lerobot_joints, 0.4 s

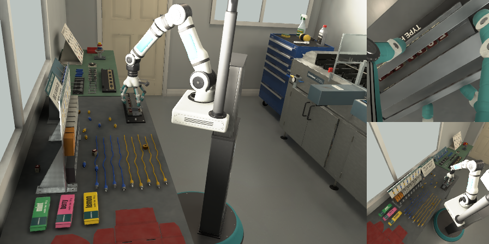R joints 14 22 119 1 39 -42, 498 -106 82, 0 1 -100, 89 46 0, 99, tips 0 -57 147, 88 -29 145, 34 46 147, -34 47 147, -100 -32 140. Torso joints 693. Base. Camera -221 1751 883, 19 -89 -42, -97 -24 8
{"j1.pos": 13.9, "j2.pos": 21.6, "j3.pos": 119.4, "j4.pos": 0.6, "j5.pos": 39.2, "j6.pos": -41.8, "grip.pos": 63, "thumb_x.pos": 0.0, "thumb_y.pos": -57.2, "thumb_z.pos": 146.6, "index_x.pos": 88.4, "index_y.pos": -29.0, "index_z.pos": 144.7, "middle_x.pos": 33.7, "middle_y.pos": 46.3, "middle_z.pos": 146.8, "ring_x.pos": -34.1, "ring_y.pos": 46.6, "ring_z.pos": 146.6, "little_x.pos": -99.9, "little_y.pos": -32.4, "little_z.pos": 140.0, "t1.pos": 693.0, "forward.pos": 0.0, "left.pos": 0.0, "turn_left.pos": 0.0}

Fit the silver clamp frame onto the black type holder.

{"j1.pos": 15.7, "j2.pos": 25.5, "j3.pos": 118.0, "j4.pos": 0.0, "j5.pos": 36.5, "j6.pos": -43.1, "grip.pos": 53, "thumb_x.pos": 0.0, "thumb_y.pos": -49.6, "thumb_z.pos": 145.9, "index_x.pos": 88.5, "index_y.pos": -28.9, "index_z.pos": 144.7, "middle_x.pos": 32.1, "middle_y.pos": 39.8, "middle_z.pos": 146.5, "ring_x.pos": -32.8, "ring_y.pos": 40.7, "ring_z.pos": 146.4, "little_x.pos": -99.9, "little_y.pos": -32.3, "little_z.pos": 140.2, "t1.pos": 693.1, "forward.pos": 0.0, "left.pos": 0.2, "turn_left.pos": 0.0}
